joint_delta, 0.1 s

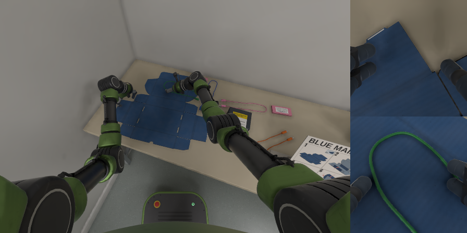R joints -10 43 39 54 -68 35, 798 10 824, 64 30 -71, 51 -86 9, 85, tips 0 -52 145, 12 50 146, -12 52 147. L joints 9 24 81 25 -75 114, 685 297 829, 17 22 -96, 62 -78 -7, 73, tips 0 46 145, 12 -45 147, -12 -44 147. Torso joints 585. Base. Head 0 58. Camera 105 1 1576, 53 0 -85, 0 -100 0

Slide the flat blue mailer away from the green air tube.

R500500501500500500501t500500500i500500500m500500500 L498482508494521507501t500501500i500501500m500500500
